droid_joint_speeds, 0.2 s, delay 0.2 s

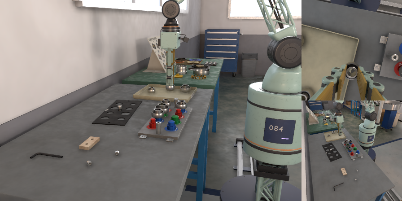R joints 81 21 132 -3 26 6, 100 -524 916, -2 -1 -100, 100 9 -2, 28. Torso joints 37. Base. Camera 1432 -188 1218, -91 -30 -29, -31 95 -1

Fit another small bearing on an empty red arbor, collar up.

[-0.42, -0.06, 0.03, 0.00, 0.03, 0.42, 1.00, 0.000, 0.000, 0.000, 0.00]
